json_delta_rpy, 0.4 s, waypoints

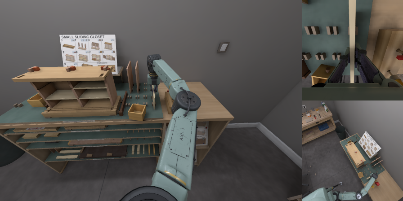R 882 -59 88, 0 0 -100, -1 -100 0, 9. Base. Camera 243 -5 510, 80 -4 -60, -6 -100 0

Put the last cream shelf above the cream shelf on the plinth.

{"arm": {"position": {"x": -0.5, "y": 0.0, "z": 10.5}, "rotation": {"roll": 0.0, "pitch": 0.0, "yaw": -0.3}, "grip": 0.00}}
